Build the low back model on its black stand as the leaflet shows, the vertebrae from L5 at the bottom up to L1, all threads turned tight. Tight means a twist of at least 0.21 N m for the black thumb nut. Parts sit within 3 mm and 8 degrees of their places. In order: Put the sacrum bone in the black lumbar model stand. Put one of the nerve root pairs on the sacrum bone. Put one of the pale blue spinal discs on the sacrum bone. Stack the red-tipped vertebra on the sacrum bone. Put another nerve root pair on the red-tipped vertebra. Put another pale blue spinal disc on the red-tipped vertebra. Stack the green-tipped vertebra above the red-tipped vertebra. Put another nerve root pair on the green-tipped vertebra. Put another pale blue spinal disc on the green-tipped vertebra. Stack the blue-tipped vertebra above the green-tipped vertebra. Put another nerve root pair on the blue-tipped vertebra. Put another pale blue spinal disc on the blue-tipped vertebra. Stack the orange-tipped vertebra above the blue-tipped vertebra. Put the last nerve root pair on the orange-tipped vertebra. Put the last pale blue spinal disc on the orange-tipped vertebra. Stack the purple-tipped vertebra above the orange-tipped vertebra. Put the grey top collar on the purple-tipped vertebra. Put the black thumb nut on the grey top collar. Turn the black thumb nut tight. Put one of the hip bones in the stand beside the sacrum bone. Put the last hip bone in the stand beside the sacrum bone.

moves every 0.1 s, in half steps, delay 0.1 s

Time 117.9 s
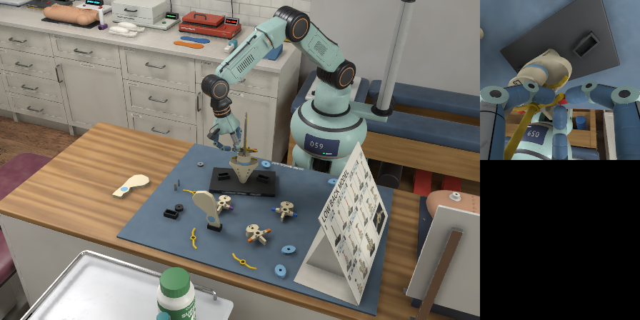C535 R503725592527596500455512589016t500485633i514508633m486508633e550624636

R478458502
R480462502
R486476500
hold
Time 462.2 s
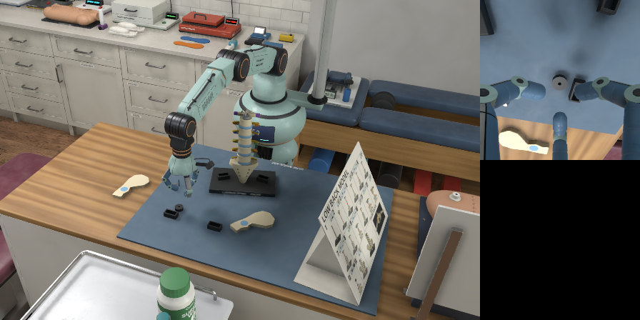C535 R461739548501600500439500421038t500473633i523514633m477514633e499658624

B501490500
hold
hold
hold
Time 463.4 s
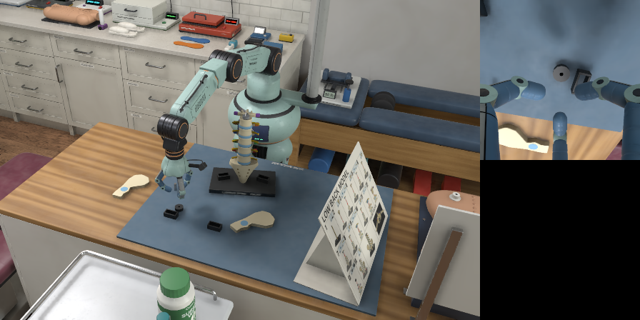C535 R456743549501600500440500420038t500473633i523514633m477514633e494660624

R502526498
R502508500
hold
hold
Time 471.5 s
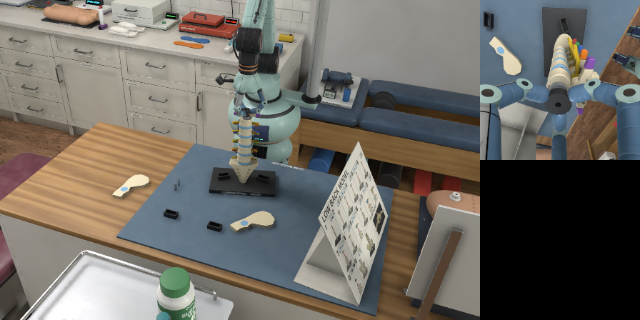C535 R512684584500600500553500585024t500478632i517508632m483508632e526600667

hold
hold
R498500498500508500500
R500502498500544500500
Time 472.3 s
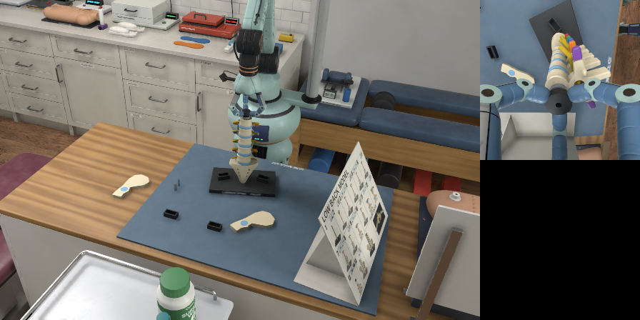C535 R513685584500600499588500547024t500479631i517508632m484509632e526600667

R498502498500606498500
R498504498502606498500
R498504498502606498500
R498502498500606498500
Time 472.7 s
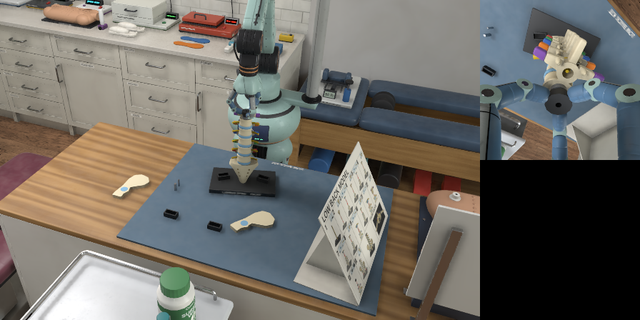C535 R513685584500600499595500469024t500479631i518508632m484509632e526600667

R498502500500606500500
R498504500500606500500t500505498i493497497m505494496
R498504500500606498500
R498502500500606498500
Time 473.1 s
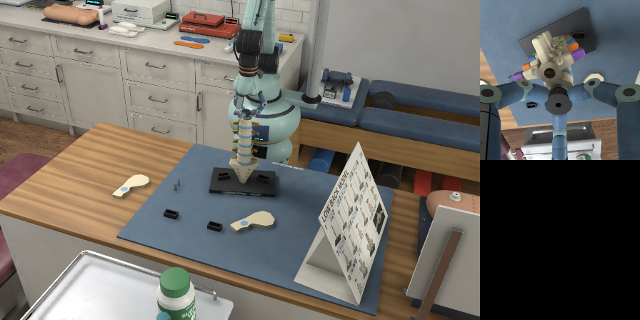C535 R512685583500600499544499410024t500478631i517508632m484509632e526600667

R498502500502606498500
R498502500500606498500
R498502500500606500500
R498502500500606500500
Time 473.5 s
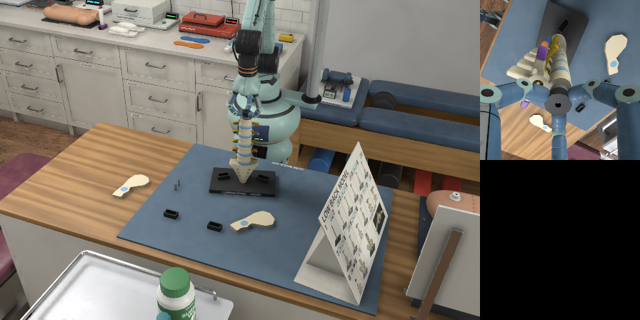C535 R512685583500600499466499406024t500478631i517508632m483508632e526600667

R500504500500608498500
R500502502500608498500
R500502502500608500500
R500502500500608500500
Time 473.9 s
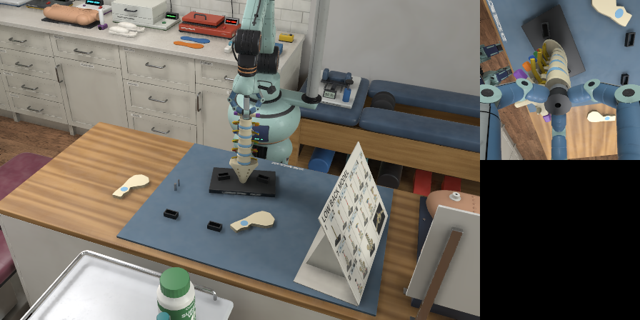C535 R512685584500600499409500459024t500478632i517508632m483508632e526600667

R500502500500606498500
R500502500500608498500
R502502500500608500500
R502502500500606500500
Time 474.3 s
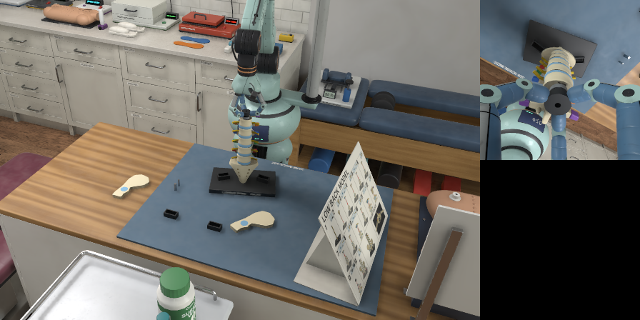C535 R512685584500600499407501538024t500478632i516508632m483508632e526600667

R502504500500606500500
R502504500502606498500
R502502498502600498500
R500502498500562500500
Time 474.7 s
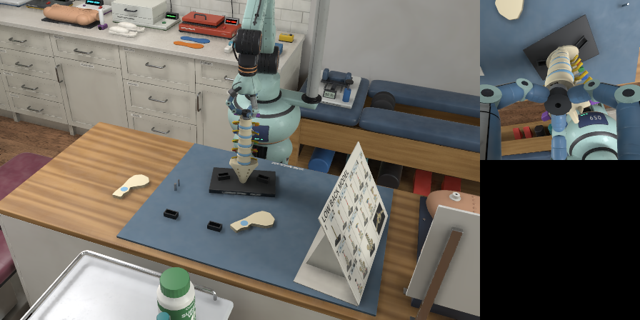C535 R512685585500600499462501592024t500478632i516508632m483508632e526600667

R500502498500522500500
R500502498500504500500
hold
Ri495495497
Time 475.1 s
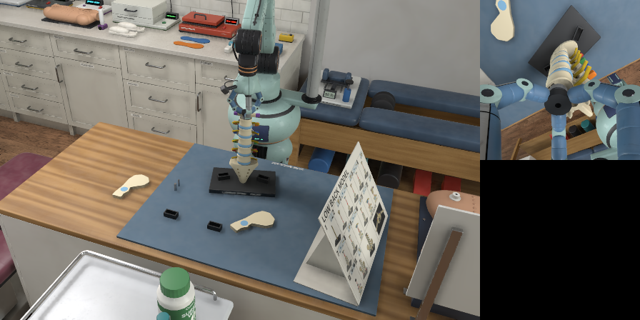C535 R512685585500600499489501599024t500478632i516509632m483508632e526600667

R500500498500500500500
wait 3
Ri496496497m505496497
Rt500502499i498498499m502498499
Rt500499500i501500500m499500500
Rt500497500i502501500m498501500
Rt500495500i504502500m496502500
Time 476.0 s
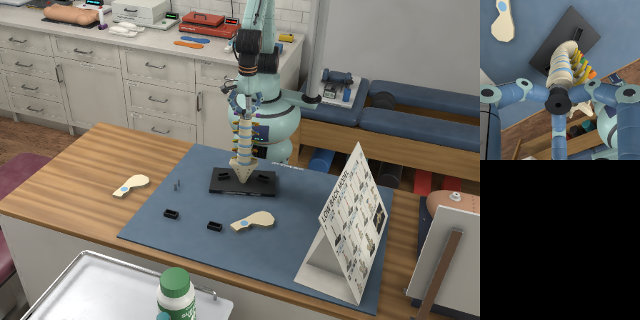C535 R512685585500600499490501599025t500478632i517509632m482509632e526600668

hold
Rt500499500
Ri503502500m498502500
R500500502
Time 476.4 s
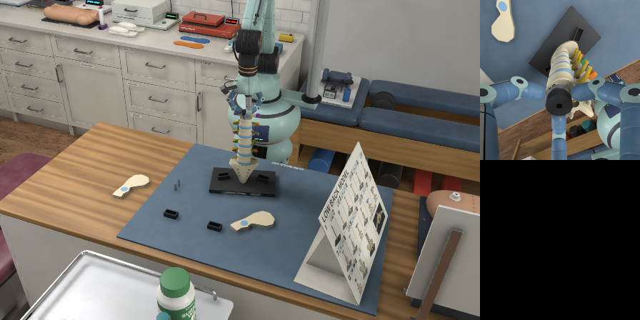C535 R512685584500600499490501599034t500473632i521511632m479511632e526600667

Rm499502500
R500500500500496500500t500499500i501501500
R500500498500462500500t500499501
R500500498500420500500
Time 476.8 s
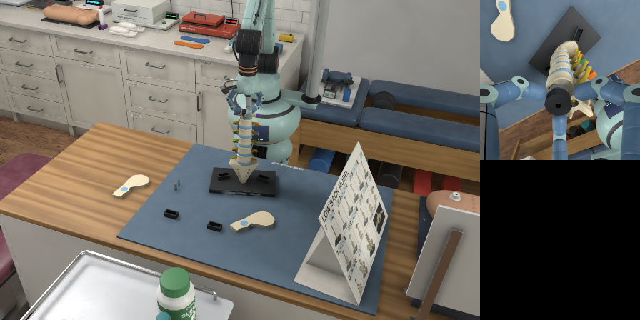C535 R512685584500600499488501599036t500474632i523512632m477513632e526600668

R500500500500396502500
R500500500500390502500
R500498498500392500500
R500498498500392500500
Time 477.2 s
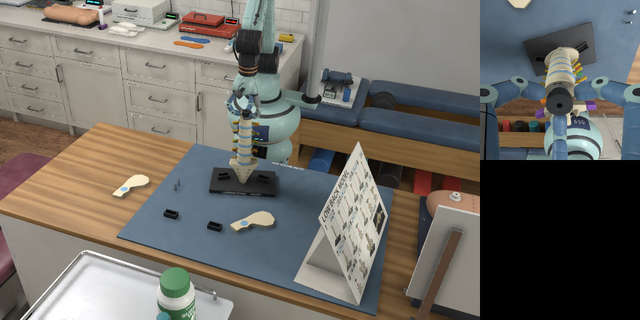C535 R512685584500600499427500569037t500473633i523513632m477513632e526600667

R500500498500390500500
R500500500500390502500
R500498500500392502500
R500498500500390500500
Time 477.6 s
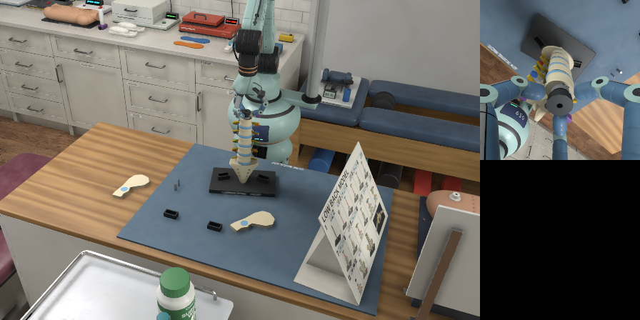C535 R512685584500600500400500494037t500473633i523513632m477513632e526600667

R500500500500392500500
R500502500500390500500
R500500500500390500500
R500500500500390500500
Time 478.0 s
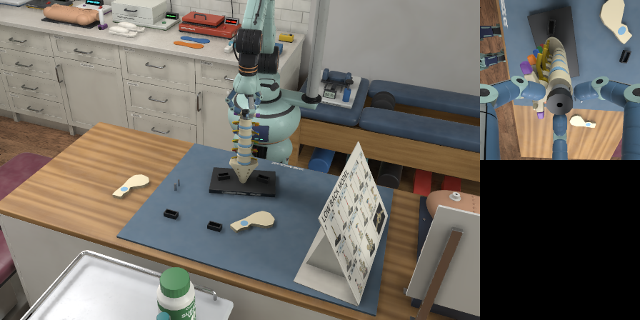C535 R512685584500600500436500423037t500473633i523513632m477513632e526600667

R500500500500390500500
R500500500500392502500
R500500498498390502500
R500500500500392500500
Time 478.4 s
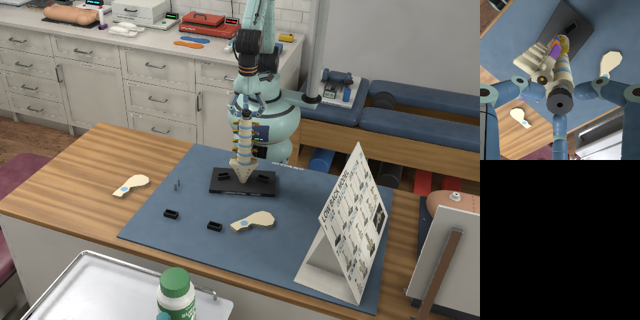C535 R512685584500600500513500401037t500473633i523513632m477513632e526600667

R500500500500392500500
R500500500500392502500
R500500500500390502500
R500500500500392500500
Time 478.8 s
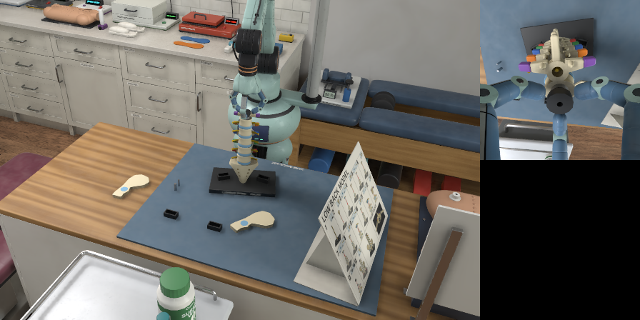C535 R512685584500600499581500441037t500473633i523513632m477513632e526600667

R500500500500390500500
R500500500500392502500
R500500500500390502500
R500500500500390500500
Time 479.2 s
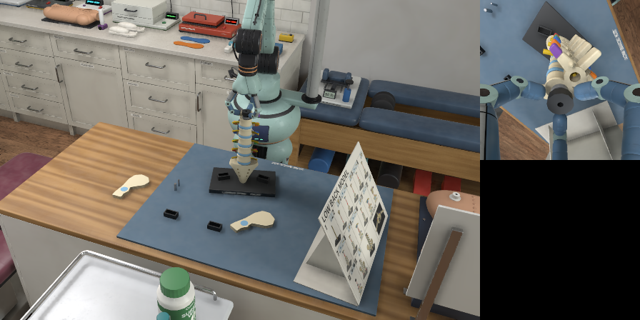C535 R512685584500600500598500519037t500473633i523513632m477513632e526600667

R500500500500390500500
R500500500498394500500
R500500500498428500500
R500500500500470500500
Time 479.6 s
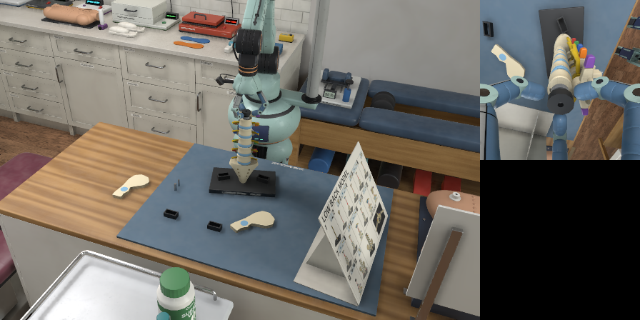C535 R512685584500600500554500584037t500473633i523513632m477513632e526600667

hold
Rt500504500i497499500m503498500
Rt500507500i494497500m505497500
Rt500503499i497499499m503498499
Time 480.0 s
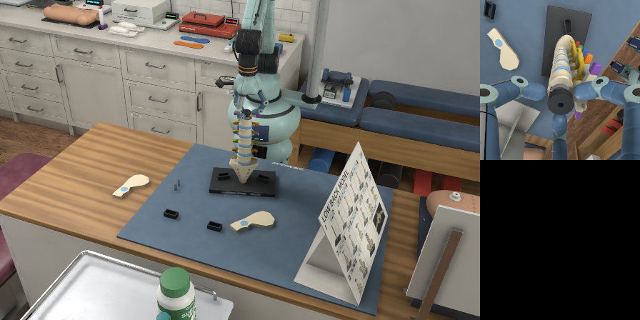C535 R512685584500600500542500591036t500474633i523513632m478513632e526600667

Rt500503500i496498500m504498500
Rt500503500i500501500m504498500
hold
Rt500499499i499499499m501500499
Rt500501498i495497497m504498497
R500500500500502500500i494496497
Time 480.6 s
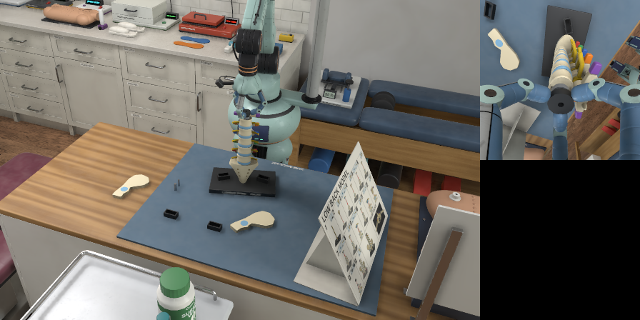C535 R512685584500600500543500590027t500479632i520511632m482510633e526600667

R500500500500536500500t500503498m505497497
R500500500500580500500i494497498
R500500500500602500500
R500500500500608500500t500503499i493498497m506496497
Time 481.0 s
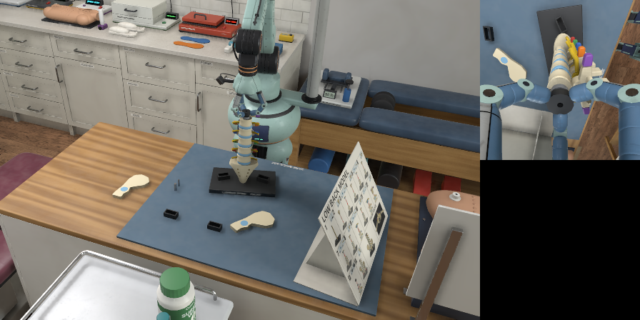C535 R512685584500600499574500567025t500480631i519509632m483510632e526600667

R500500500500608500500t500504498i492498496m506496496
R500500500500610498500i492497496m507495496
R500500500500610498500
R500500500502610498500m507496496
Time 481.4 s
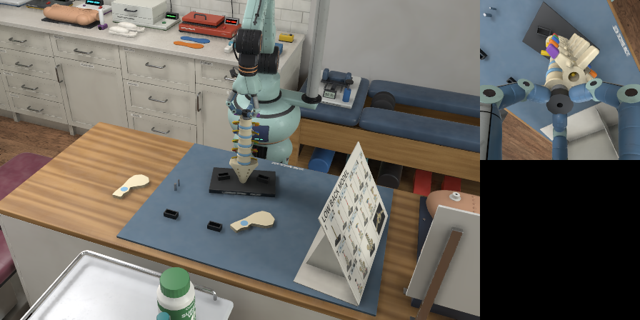C535 R512685584500600499600500493024t500480632i518509632m483509632e526600667

R500500500502610500500
R500500500500608500500
R500500500500608500500
R500500500500608498500
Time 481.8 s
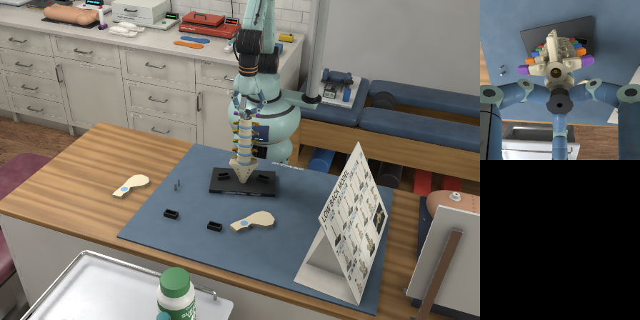C535 R512685584500600499563500422024t500480632i518509632m483510632e526600667

R500500500500610498500
R500500500500610498500
R500500500500608500500
R500500500500610500500
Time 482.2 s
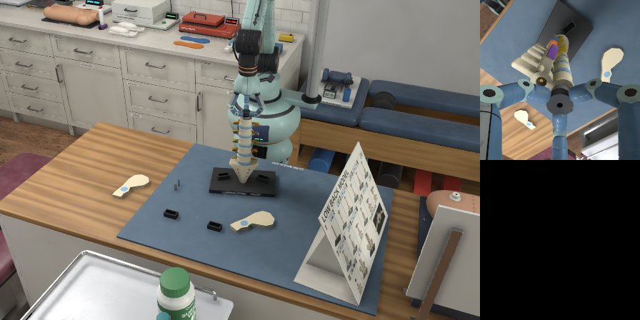C535 R512685584500600500486500401024t500480632i518509632m483510632e526600667

R500500500500610498500
R500500500500610498500
R500500500500610500500
R500500500500610500500
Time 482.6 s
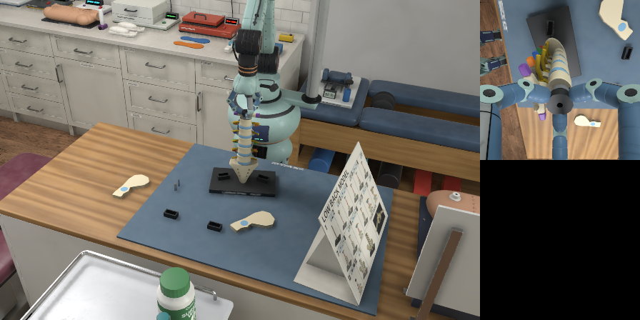C535 R512685584500600500418500443024t500480632i518509632m483510632e526600667

R500498500500608500500
R500500498500608498500
R502500498500610498500i492498496m507495495
R500500500500610500500
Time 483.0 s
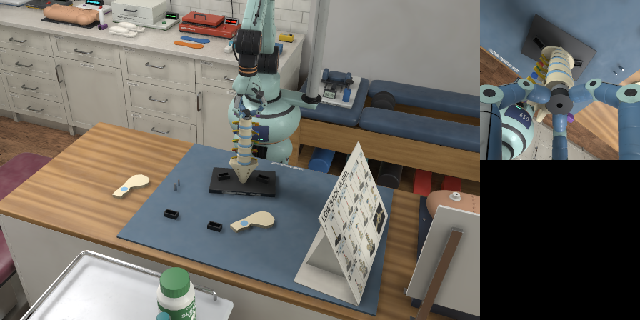C535 R512685584500600500402501520024t500480632i518509632m483509632e526600667

R500500500500610500500
R502498498500608500500
R500500498500610500500
R500500500500606500500
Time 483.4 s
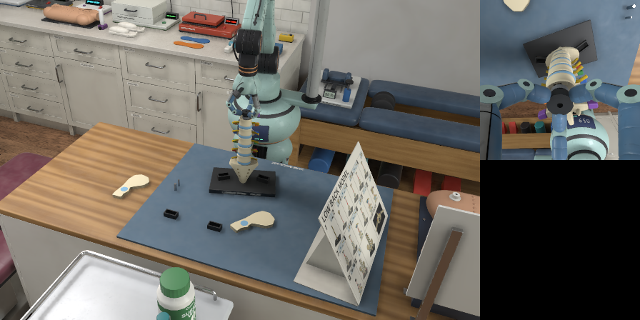C535 R512685584500600499447501585024t500480631i518510632m483509632e526600667

R500498500500574500500
R500500498500528500500
hold
Rt500503499
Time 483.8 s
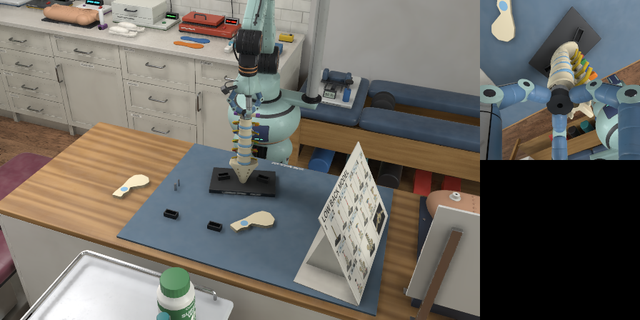C535 R512685584500600499488501599024t500480631i517510632m483509632e526600667

Ri494498497m506496496
Rt500501500i497499499m503498499
Rt500499500i501500500m499500500
Rt500497500i502501500m498501500
R500500500t500495500i504502500m496502500
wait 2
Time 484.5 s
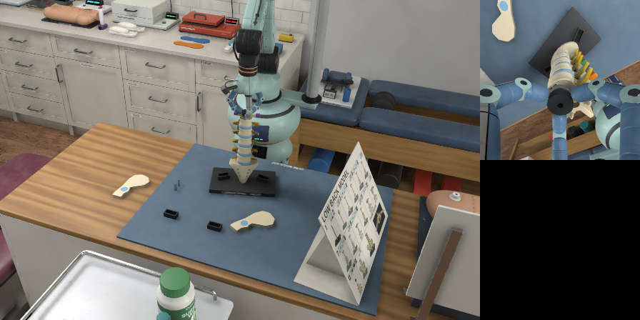C535 R512685584500600499488501599032t500476632i521512632m479511632e526600667

Rt500499500m499501500
R500500500500498500500t500499500i501501500m499501500
R500500500500464500500m499501500
R500500500500420500500
R500500500500396500500
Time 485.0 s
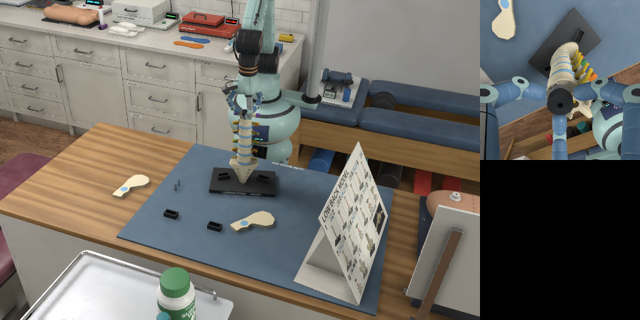C535 R512685584500600499478501597036t500474632i522513632m477512632e526600667

R500498500500394500500
R500498500500390500500
R500500500500390502500
R500500500500390502500
